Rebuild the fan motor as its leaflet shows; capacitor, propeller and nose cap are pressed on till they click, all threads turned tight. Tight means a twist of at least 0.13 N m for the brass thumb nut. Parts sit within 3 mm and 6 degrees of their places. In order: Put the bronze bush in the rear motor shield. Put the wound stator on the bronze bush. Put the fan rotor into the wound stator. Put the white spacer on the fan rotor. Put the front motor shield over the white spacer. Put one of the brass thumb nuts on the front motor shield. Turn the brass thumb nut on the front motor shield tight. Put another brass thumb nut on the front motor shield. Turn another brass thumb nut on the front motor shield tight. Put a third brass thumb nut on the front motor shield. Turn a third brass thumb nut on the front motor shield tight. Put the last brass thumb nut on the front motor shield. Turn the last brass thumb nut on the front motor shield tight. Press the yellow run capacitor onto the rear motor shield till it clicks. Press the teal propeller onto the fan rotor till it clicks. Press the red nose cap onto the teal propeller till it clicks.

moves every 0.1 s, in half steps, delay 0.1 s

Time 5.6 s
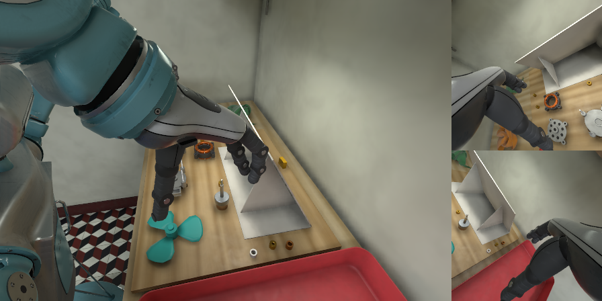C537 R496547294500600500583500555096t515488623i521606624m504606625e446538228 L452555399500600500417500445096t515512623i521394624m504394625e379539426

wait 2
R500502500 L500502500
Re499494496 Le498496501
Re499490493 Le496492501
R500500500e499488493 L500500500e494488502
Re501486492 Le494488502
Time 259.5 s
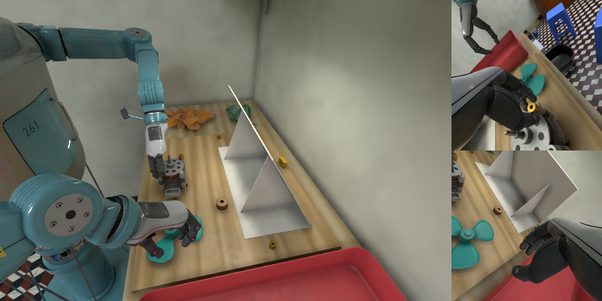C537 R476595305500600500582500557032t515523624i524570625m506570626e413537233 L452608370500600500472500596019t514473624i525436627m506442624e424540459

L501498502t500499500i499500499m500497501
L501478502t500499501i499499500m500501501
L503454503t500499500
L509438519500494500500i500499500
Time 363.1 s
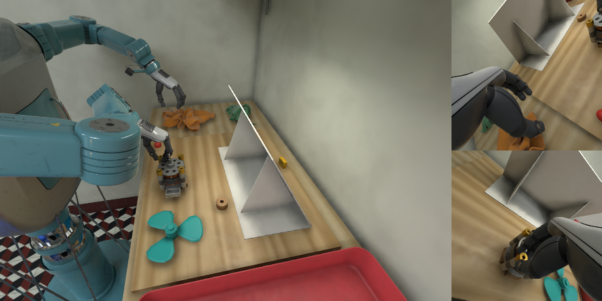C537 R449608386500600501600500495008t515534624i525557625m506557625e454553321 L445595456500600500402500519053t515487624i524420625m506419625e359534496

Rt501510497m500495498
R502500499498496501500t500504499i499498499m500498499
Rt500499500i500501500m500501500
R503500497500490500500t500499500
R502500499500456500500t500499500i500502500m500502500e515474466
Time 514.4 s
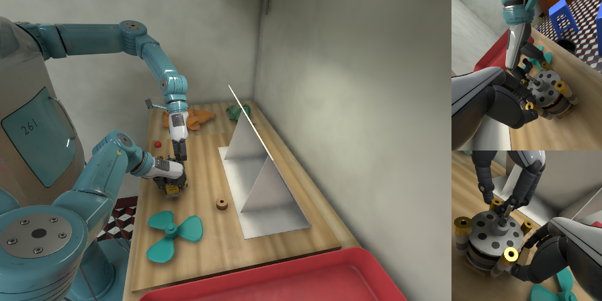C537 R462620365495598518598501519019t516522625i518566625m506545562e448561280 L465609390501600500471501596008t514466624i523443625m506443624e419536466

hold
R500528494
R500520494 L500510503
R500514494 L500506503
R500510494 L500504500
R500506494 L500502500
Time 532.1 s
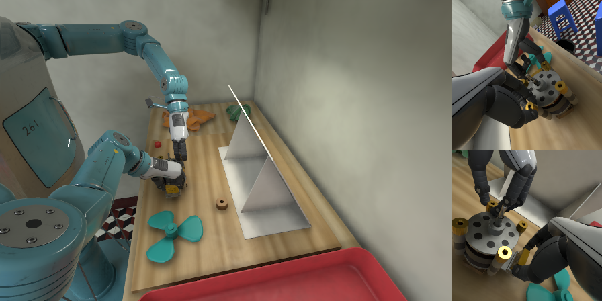C537 R461618364496598518598500518018t515524624i515569625m506545563e451556279 L465609390500600500471500596007t515465624i524443625m506443625e419536466

R500502503492500497500
R498502501
R500502500500500500500
R500502500
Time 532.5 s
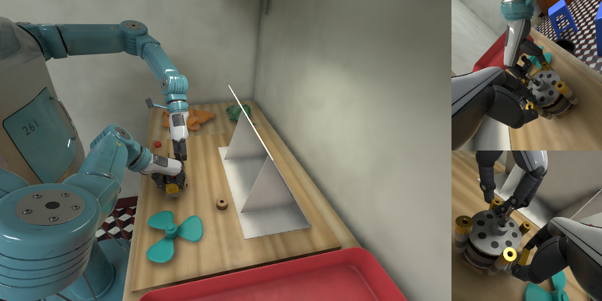C537 R461618364498599511598500519018t515524624i515569625m506545563e452555283 L465609390500600500471500596007t515465624i524443625m506443625e419536466

Lt501474489i497514494
Rt500518495i503481494
Rt501525492i504474491 L500506500
Rt501526492i504473491 L498508501t501475490
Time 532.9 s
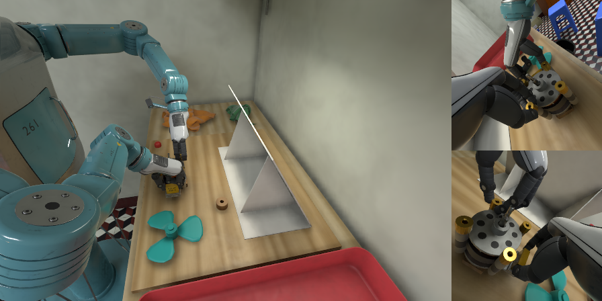C537 R461618364497599512598501519018t515524624i515569625m506545563e452555283 L465609390500600500471500596007t515465624i524443625m506443625e419536466

Rt502527491i505472490 L498510501
R500502500 L498514501
R500506500
R500510500 Lt501475490i497512495m500510495
R500514500
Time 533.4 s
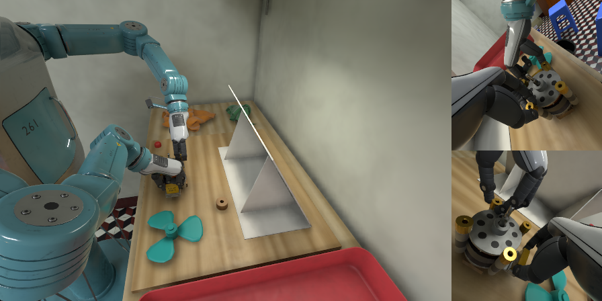C537 R461618364497599512598500518017t515524624i515569625m506545563e452556283 L465609390501600500471501596007t515466624i524444625m506444625e419536466

R500516500
hold
hold
hold
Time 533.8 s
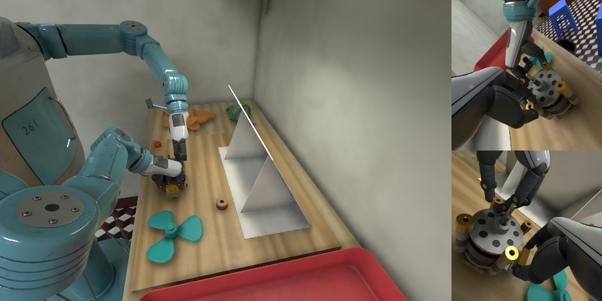C537 R461619365498599512598500518018t515524624i515569625m506545563e452556283 L465609390501600500471501596007t515466624i524444625m506443625e419536466

R500516500
R500518500
R502518499
hold
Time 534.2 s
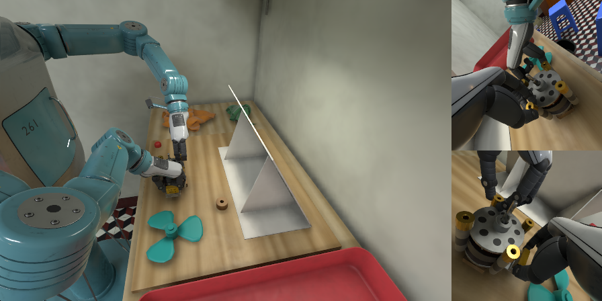C537 R461620365498599512598500518018t515524624i515568625m506545563e451557284 L465609390501600500471501596007t515466624i524444625m506443625e419536466

hold
R500514500
R500518500
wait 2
R500512500 L498510501
R500508500 L498508501
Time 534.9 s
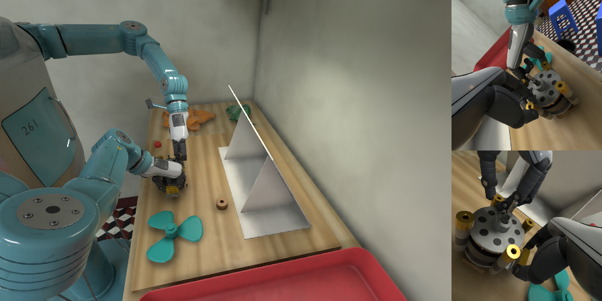C537 R461621365498599512598500519018t515524624i515568625m506545563e451557283 L465609390501600500471501596007t515466624i524444625m506443625e419536466

R500502500e503494503 L498506501
R500500500 L498504501
R500500500
hold
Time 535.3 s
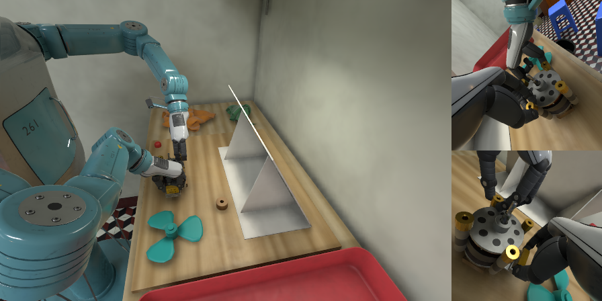C537 R461620364497599512598500518018t515524624i515568625m506545563e452556284 L465609390500600500471500596008t515466624i525443625m506443625e419536466

hold
R500498500
R500496500
R500496500
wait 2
R500502500 L498506501
R500506500 L498508501
R500510500
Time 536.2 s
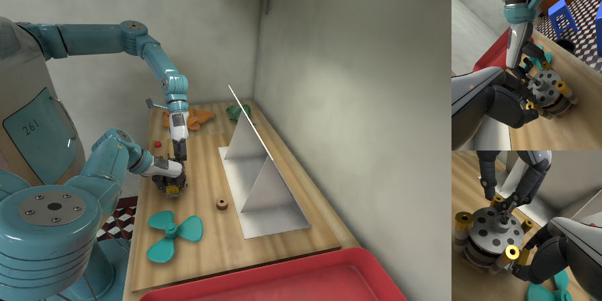C537 R461620364497599512598500518018t515524624i515568625m506545563e452556284 L465609390501600500471500596008t515466624i525443625m506443625e419536466

R500510500
R500506500 L498506501
R500502500 L498502501
hold
hold
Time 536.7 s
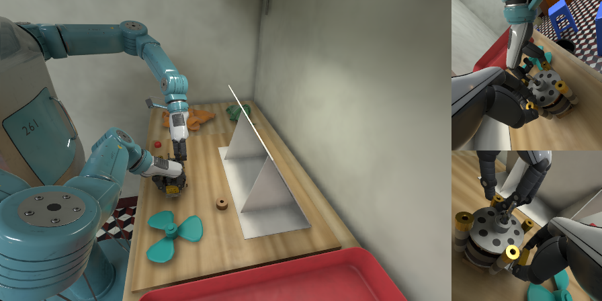C537 R461620364497599512598500518018t515524624i515568625m506545563e452556284 L465609390500600500471500596008t515466624i525443625m506443625e419536466

Rt502514497i502486497 Lt500487496i498507498m500505498
Rt500501500i500499500 Lt500501500i500501500m500501500
Rt500499500i500501500 Li500499500m500499500
R500502500t500498500i500501500 Lt500502500i500499500m500498500
Rt500498500i500502500 L500502500t500502500i500498500m500498500
Rt500498500i500502500 Lt500502500i500497500m500497500
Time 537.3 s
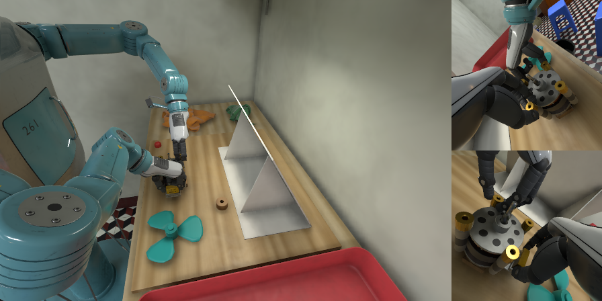C537 R461620365497599512598501519022t515521624i515571625m506545563e452556284 L465609390500600500472500596012t515468624i525442625m506441625e419536466

Rt500492500i500509500m500499504 Lt500508500i500489500m500490500
Rm500499507 Lt500508500i501486499m500487499
Rt500495500i500506500m500499509 Li500485500m500490500
Li499488500m500496500
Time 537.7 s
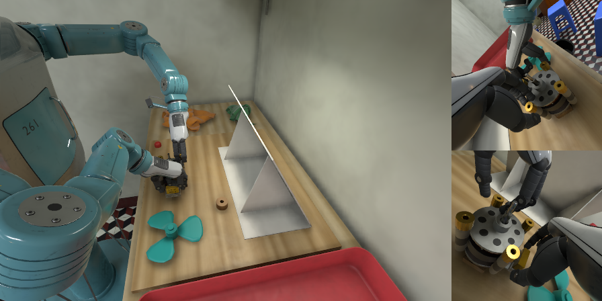C537 R461620365497599512598501519032t515514624i515579625m506543569e452556284 L465609390500600500472500596031t515476624i525430624m506429625e419536466

Rm500500504 Li498493500m500501500
Rm500500502 Lm500502500
Rm500500502 Li499499500
L500500500i499501501
Li500503501
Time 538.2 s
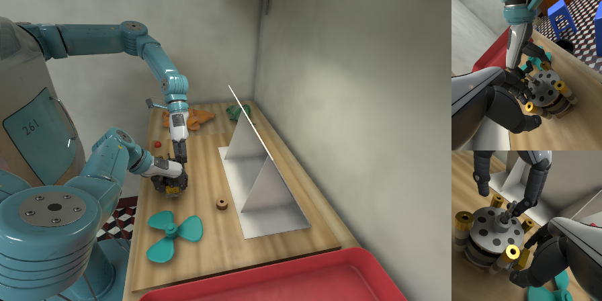C537 R461620364497599512598501519032t515514624i515579625m506543574e452556284 L465609390500600500472500596035t515477624i523423624m506430625e419536466

Li500504501
Li500505500
Li500505500
R499490498 L500488503500498500500
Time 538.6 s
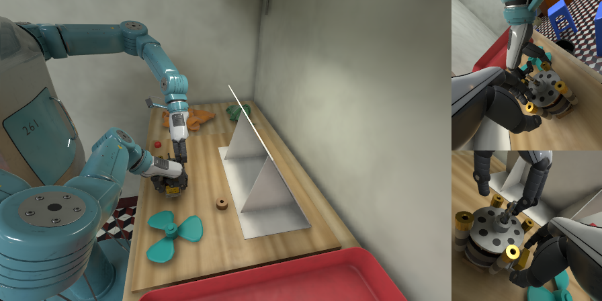C537 R461620364497599512598501519032t515514624i515579625m506543574e452556284 L465609390500600500472500596033t515477624i523427625m506430625e419536466

R499470496500498500500 L498462507500496500500i501503500
R503460479497492500500 L494444524500488500500i501501500e480458526
R509464452493482498500 L485446550500476500500e462450544
R510470433493474498500 L480464571500468500500e447456554
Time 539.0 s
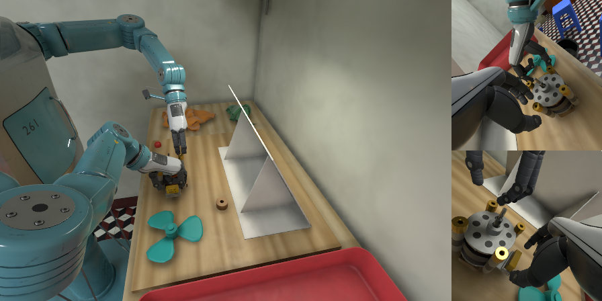C537 R462614361497599510597501523032t515514624i515579625m506543574e452553281 L464601394500600500465500594032t515477624i524430625m506430625e417531469

R510474423493470498500 L476484579500464500500
R511476421492468497500e458452409 L475492580498462501500
R510478420492468497500e451452413 L475496580500462503500
R509480428493472495500 L476498582501462502500
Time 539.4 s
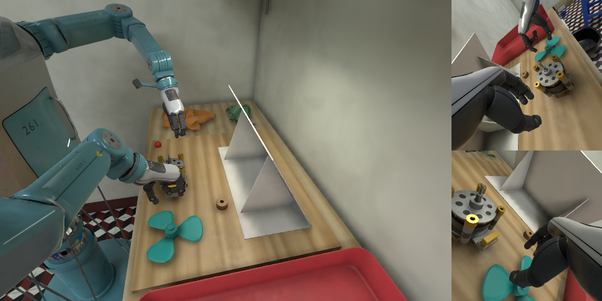C537 R464608342498600503588500547032t515514624i515579625m506543574e443541258 L458597413500600500439500579032t515477624i524430625m506430625e400524484

R508484442495478497500 L476498582501462502500
R507490462496486498500 L476496582500462500500
R504494483 L476498582500462500500
L476498582501462502500
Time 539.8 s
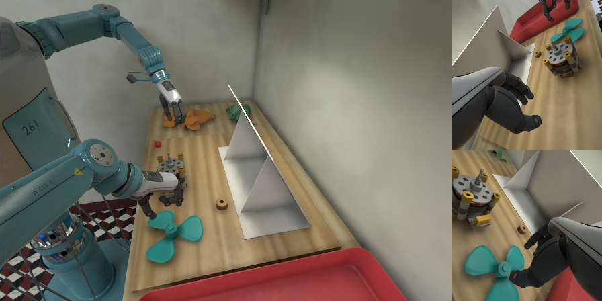C537 R466606334500600500583500556032t515514624i515579625m506543574e436538250 L453596428500600499421501561032t515477624i524430625m506430625e388525491

R500500500 L476496582501462502500
L476496582500462500500
L476498582500462500500
L478498572501466502500
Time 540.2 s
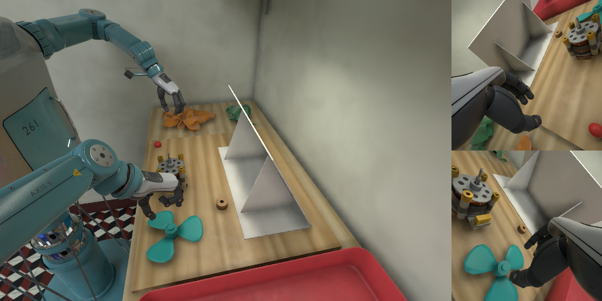C537 R466606333500600500583500556032t515514624i515579625m506543574e435537249 L448595446500600499407501536032t515477624i524430625m506430625e370529496

L482498555501472502500
L491498535502482499500
L496500517
hold
